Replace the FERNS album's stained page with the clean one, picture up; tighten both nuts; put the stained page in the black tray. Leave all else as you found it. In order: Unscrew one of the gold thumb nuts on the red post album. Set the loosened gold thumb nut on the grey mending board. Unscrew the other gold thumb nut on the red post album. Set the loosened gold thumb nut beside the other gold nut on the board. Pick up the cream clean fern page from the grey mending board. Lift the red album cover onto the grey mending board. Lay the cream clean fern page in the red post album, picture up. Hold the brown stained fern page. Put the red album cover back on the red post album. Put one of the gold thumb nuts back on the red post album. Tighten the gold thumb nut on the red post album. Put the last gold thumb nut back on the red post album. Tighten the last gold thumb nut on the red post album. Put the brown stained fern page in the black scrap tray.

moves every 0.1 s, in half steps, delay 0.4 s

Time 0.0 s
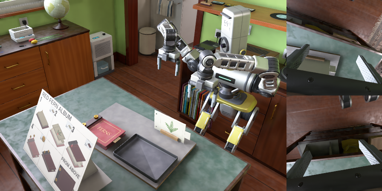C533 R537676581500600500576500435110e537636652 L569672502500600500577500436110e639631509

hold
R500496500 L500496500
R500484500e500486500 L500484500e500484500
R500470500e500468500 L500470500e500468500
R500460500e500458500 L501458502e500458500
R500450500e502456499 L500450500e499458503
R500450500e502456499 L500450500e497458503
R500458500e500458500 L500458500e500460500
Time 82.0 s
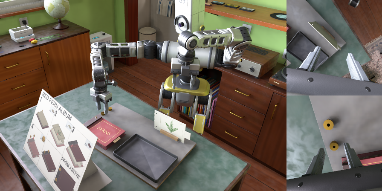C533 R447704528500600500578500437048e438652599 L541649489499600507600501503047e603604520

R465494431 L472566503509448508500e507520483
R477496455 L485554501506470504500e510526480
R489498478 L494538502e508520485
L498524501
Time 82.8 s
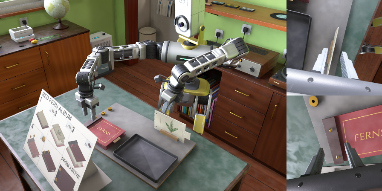C533 R436697504500600500578500437048e444648575 L528678492480597517563499577030e602612514

R500512500 L503508497
R500526500 L505516496
R500534500 L502530499
R498534501 L496540501
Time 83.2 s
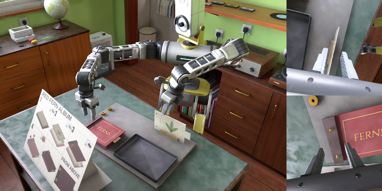C533 R436697504500600500578500437048e444648576 L528679491480597516563500577030e602612514

R498528501 L493538504
R500518500 L493530504
L497522505
R500502500 L499514503
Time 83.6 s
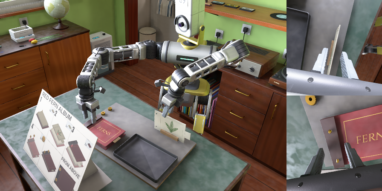C533 R436704504500600500578500437048e444651576 L528685491480597516563500577030e602615513

hold
hold
R500500500500500500472 L498500501500500500470
hold
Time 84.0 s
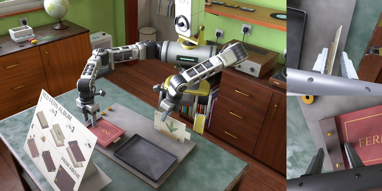C533 R436706504500600500578500437048e444652576 L527690492480597516563500577030e601617512

L500500500
hold
L499498496
R500496500 L499494496
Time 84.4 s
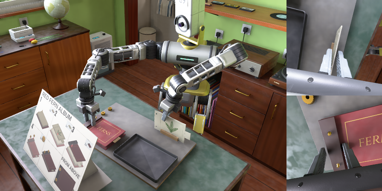C533 R436706504500600500578500437029e444652576 L527690492480597517563500577002e601617512

R500490500 L499488496
R499482498 L499480498
R499478498 L497476499
R500474500 L497472499
R500470500 L499470498
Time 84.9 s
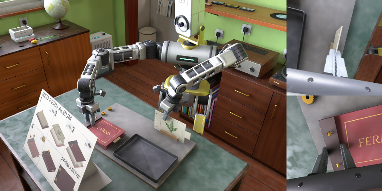C533 R436706504500600500578500437029e444651576 L527690492481597517563499577002e601617512

R500474500 L499470498
R502482499 L500474500
R502490499 L500484500
R500496500 Le497492505
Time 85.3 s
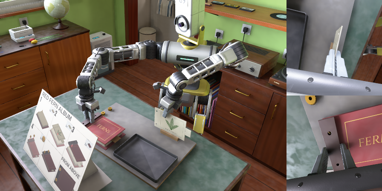C533 R435701504500600500578500437029e444649576 L527684492480597517563499577002e601615513

hold
hold
hold
hold
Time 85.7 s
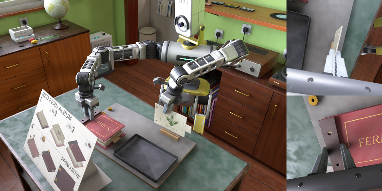C533 R436698504500600500578500437029e444648575 L527680492480597516563500577002e602613514

R514500510
R533502523
R555502539
R574502554
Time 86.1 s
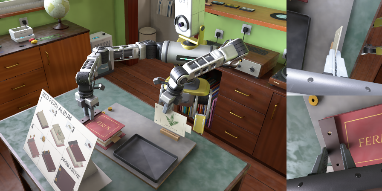C533 R436698504500600500578500437029e444648576 L527680492480597516563500577002e601613514

R586504562
R588506564
R585512561
R574520554
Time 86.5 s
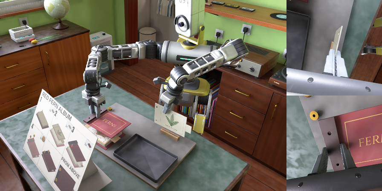C533 R447698512499600500578501437029e441649584 L527680492480597516563500577002e601613514

R550536536
R525548517e499506511
R510544505
R502530499
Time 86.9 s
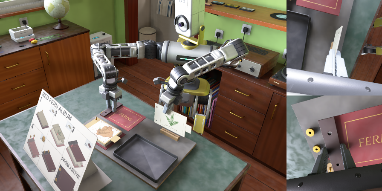C533 R465701525499600500578500437029e439651593 L527680492480597516563500577002e601613514

R500518500
R500510500
R500504500
R500500500500500500519
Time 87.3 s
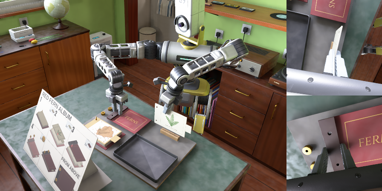C533 R468710528500600500578500437029e439652594 L527680492480597516563500577002e601613514

hold
hold
hold
hold
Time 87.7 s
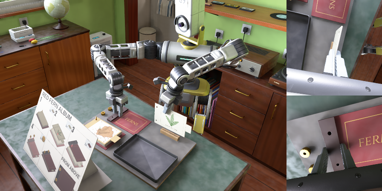C533 R468711528500600500578500437038e439653594 L527680492480597516563500577002e601613514

hold
R500488500 L501498502497504505500
R500472500500502500512 L504496505494512513500
R500450500502506499500 L508492510488522523500
R502432499503512497500 L511490515485530530500
R509418495509528495500 L512490517483532533500
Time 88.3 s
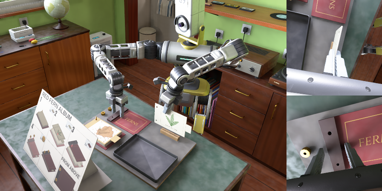C533 R468710528500600500578500437048e439652594 L527680492479596516564502577002e602612514

R520416485515546493500 L512488517483532533500
R538432467520562491500 L512488517484534535500
R556452452524574490500e526472420 L513488519484536535500
R570462437526584489500e535470415 L513488519482534535500
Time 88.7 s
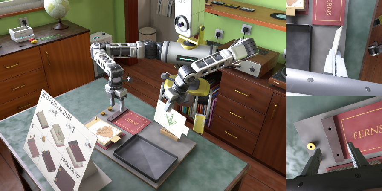C533 R469696527502600503570501428060e439649592 L529678495462592512576524561002e616611513

R576466429525592487500 L513486521482534535500
R581468425527594487500 L513488521484534535500
R580468423527594487500 L513488521485534532500
R578468424525590487500 L515488520483532533500
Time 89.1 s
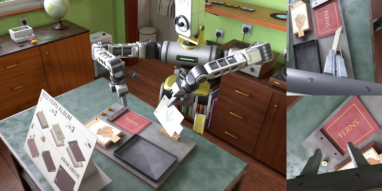C533 R480684517515598516523512403060e445643575 L531675499442580512578552535002e632617510

R575468427525586487500 L513486521483530533500e546554498
R574466425525590487500 L511490515489526525500e529542499
R575468421525592487500 L508494510492518515500e516530499
R571470422525588487500 L502498506496508508500
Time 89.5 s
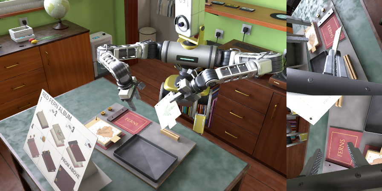C533 R498677501537591518458533416060e456640559 L534672504427565520567573508002e645629508

R563472429522578489500
R548478447516560491500e526482483
R531486465511542494500 L500500500
R515494480505522496500
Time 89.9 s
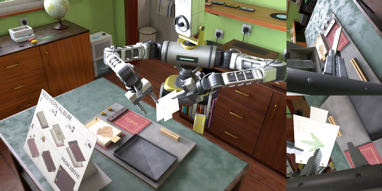C533 R515669484553585505421552468060e466637549 L536671507422557526557582494002e649636508

hold
hold
hold
hold
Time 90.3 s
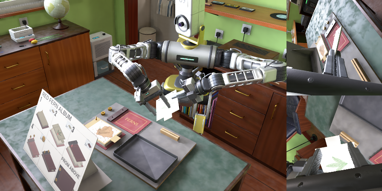C533 R522666476557582494418557500060e470634546 L536671507422556526557582494002e649636508

R508512498
R518526496
R524534496501500502500
R523534494
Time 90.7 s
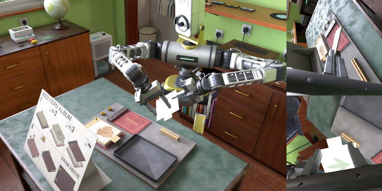C533 R522666475557582494418558500060e470635547 L536671507422557526557582494002e649636508

R518526496
R512518498
R506508500
hold
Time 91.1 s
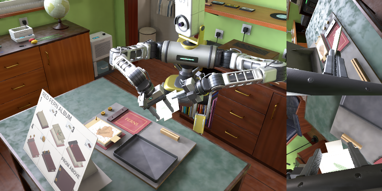C533 R527672474557582494418557500060e471637545 L536671507422557526557582494002e649636508

R500500500
R500500500500502500470
hold
hold
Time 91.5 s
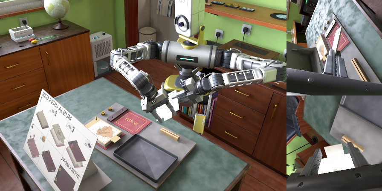C533 R529675474557582494418557500060e472638544 L536671507422557526557582494002e649636508

hold
hold
hold
L500500500500500500529
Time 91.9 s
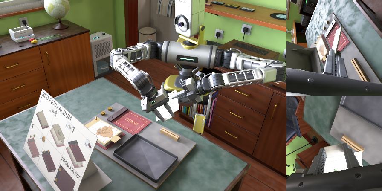C533 R529675474557582494418557501039e472638545 L536671507422557526557582494002e649636508

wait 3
L504496501
L512492498
L523484493
L533478485500498500500
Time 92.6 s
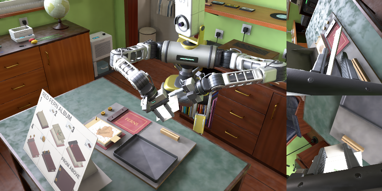C533 R529675474557582494418557501039e472638545 L536671507422557526557582494031e649636508

R492502501499496503500 L539482472504490494529
R477506501497490505500 L544494454510474486500
R454512502496480512500 L544510435515458476500
R428520507492468521500 L543526419521444468500e504456518
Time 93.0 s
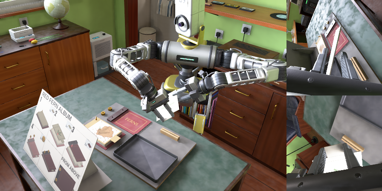C533 R529675474557582494418557501039e472638545 L541668505422557526557582494031e653636510

R408524507490460528500 L542536410522436465500e487450513
R392528506490454533500 L541536413522438463500e475452506
R389528507490452533500 L543536414522438463500e463452502
R391528506490454533500 L547536413524434463500
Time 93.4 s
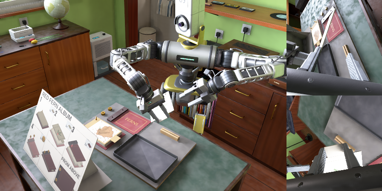C533 R519678475549587498414549485039e471638545 L551670492427567510568570522060e657630514

R394526503489456531500 L548536415524434463500e447476486
R396526503489456531500 L545534420522436463500e444498476
R402528503491458530500 L545536420522436465500e436512471
R417534502492462526500 L547536419524434463500e426524467
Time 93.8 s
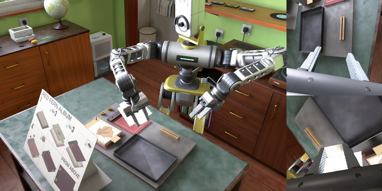C533 R495684476527596504416525452039e471638545 L561678472448585493562544565060e650620515

R439540501494474519500 L547538424524438463500e415534465
R468546500497488509500 L540538430521444468500e411548466
R490542501499496503500 L531542448515454474500e424554472
R498530501 L519548468510472484500e446546482
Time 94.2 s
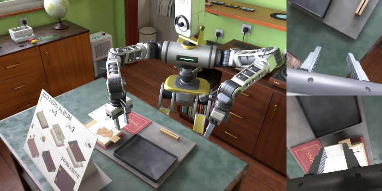C533 R474690477504600501433504426039e467639548 L572685454478597491529516594060e636622508

R500516500 L508546487506486492500
R502506499 L503536495
L499524498
hold
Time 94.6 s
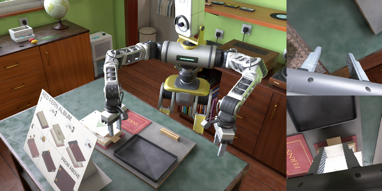C533 R469699477500600500437500422039e465642549 L579694443498600499497501600060e620632503

hold
hold
B500500498
B500500490
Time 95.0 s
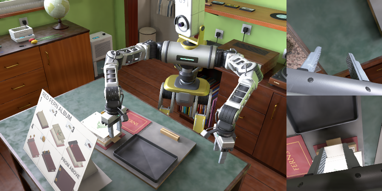C533 R470700477500600500437500423039e465643549 L579699442500600500495500600060e618635502

B500500478
R496500501 B500500466
L496500501 B500500456
R499500503 B500500446
R499500503 B500500438
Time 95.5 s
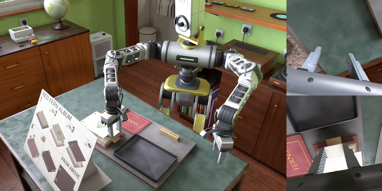C533 R467700479500600500435500424039e463643552 L576699442500600500497500600060e615635500

B500500432
L498500501 B500500427
B500500425
B500500424
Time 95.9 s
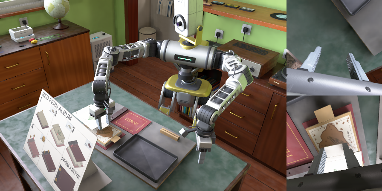C533 R450700495500600500425500434039e456643570 L552699443500600500512500599060e598635494

B500500425
B500500429
B500500434
B500500441
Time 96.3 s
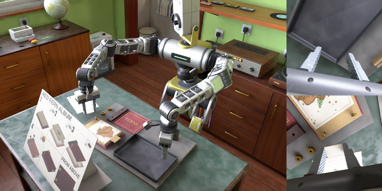C533 R429700525500600499412500453039e452643597 L516699451500600500534500594060e572635491

B500500449
L502500499 B500500459
B500500471
R501500497 L501500497 B500500482
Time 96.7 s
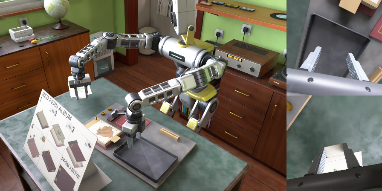C533 R416700557500600499404500473039e454643621 L485699466500600500553500585060e549635492

L501500497
R501500497 L503500497
hold
hold
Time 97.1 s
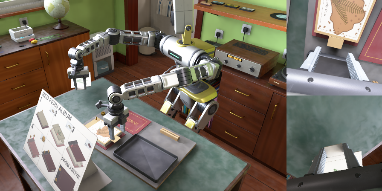C533 R412700574500600499401500484039e456643632 L471699476500600500562500578060e539635495

hold
L499512503
L497526503
L495538504
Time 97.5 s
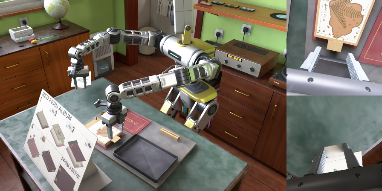C533 R412700575500600500401500484039e456643632 L470699476500600500563500578060e540635494

L497538503
L499530503
L500518500
L500508500
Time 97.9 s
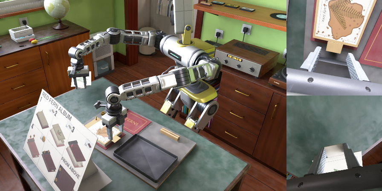C533 R412700575500600500401500484039e456643632 L470703477500600500563500578060e539638494

hold
L500500500500500500471
hold
hold
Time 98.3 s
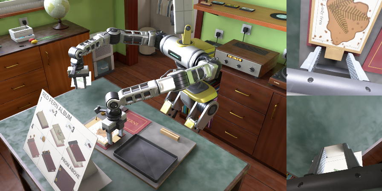C533 R412700575500600500401500484039e456643632 L470709477500600500563500578060e538640494

hold
hold
L500496500
L500490500
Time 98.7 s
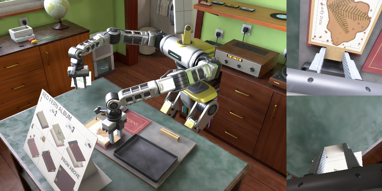C533 R412700575500600500401500484039e456643632 L470709477500600500563500578039e538640494

L500484500
L500482500
L500482500
L500480500
L500474500
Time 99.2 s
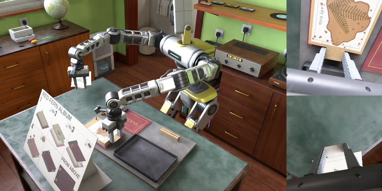C533 R412700575500600500401500484039e456643632 L470707477500600500563500578039e538639494

L500470500
L500472500
L500478500
L500488500
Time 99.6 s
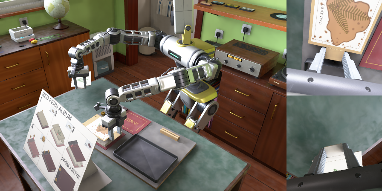C533 R412700575500600500401500484039e456643632 L470702477500600500563500578039e539637495

hold
hold
hold
L500500500 B500500503
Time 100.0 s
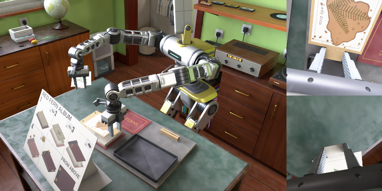C533 R412700575500600500401500484039e456643632 L470698477500600500563500578039e539635495

B500500511
B500500523
R501500497 L501500497 B500500535
B500500545
R501500497 L501500497 B500500554
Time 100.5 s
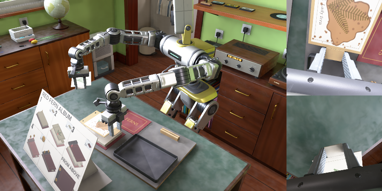C533 R412700573500600499401500483039e456643630 L471698476500600500562500579039e540635495

L502500499 B500500562
R501500497 L502500499 B500500569
B500500573
L502500499 B500500575
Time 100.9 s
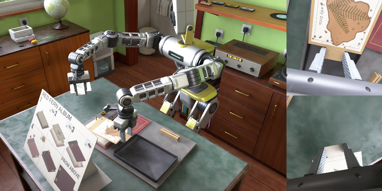C533 R417700552500600500405500470039e453643615 L489698463500600500551500586039e555635492

B500500576
B500500575
B500500571
B500500565
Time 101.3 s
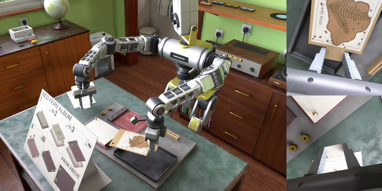C533 R432700519500600500414500450039e453643588 L522698449500600500530500595039e580635491

L498498501 B500500559
B500500551
L498500501 B500500540
R498498501 B500500529
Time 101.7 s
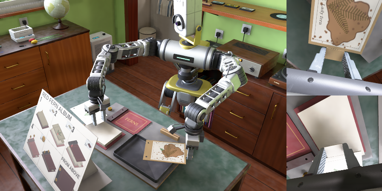C533 R454700491500600500427500432039e459643563 L557698442500600500509500600039e604635496

L498500501 B500500518
R497500503 L498500501
L496500501
hold
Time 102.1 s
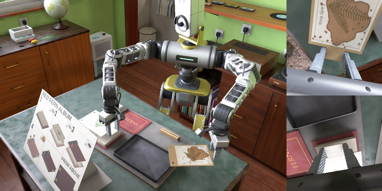C533 R469700477500600500436500423039e465643549 L577698442500600500496500600039e617635501

hold
hold
hold
hold
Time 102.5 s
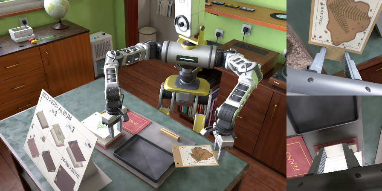C533 R470700476500600500437500422039e465643549 L578698442500600500495500600039e618635502

R500504500
R498508501
R498510501
R499510503
R499514503
